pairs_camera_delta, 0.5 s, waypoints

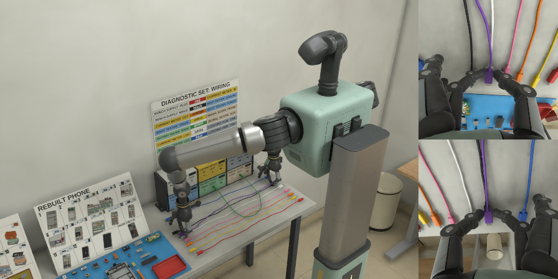R 334 221 2133, 5 87 50, -55 -39 74, 12, tips 0 -16 144, 23 81 144, 0 13 146, -23 88 141. L -114 414 1828, 1 87 50, 57 41 -72, 11, tips 0 17 145, 23 -82 143, 0 -12 146, -23 -83 142. Base. Camera 1299, -3 -86 -50

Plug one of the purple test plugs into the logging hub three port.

R: position x=-1 y=+2 z=+1 rotation rx=+8.0 ry=+4.0 rz=-7.4 grip=-12 thumb thumb_x=+0 thumb_y=+4 thumb_z=-1 index index_x=+0 index_y=+4 index_z=-2 middle middle_x=+0 middle_y=-5 middle_z=-1 ring ring_x=+0 ring_y=+6 ring_z=-3 | L: position x=+2 y=+2 z=+2 rotation rx=-5.3 ry=-4.7 rz=+8.2 grip=-11 thumb thumb_x=+0 thumb_y=-5 thumb_z=-2 index index_x=+0 index_y=-4 index_z=-3 middle middle_x=+0 middle_y=+6 middle_z=-2 ring ring_x=+0 ring_y=-2 ring_z=-1 | base forward=+0 left=+0 turn_left=+0.0
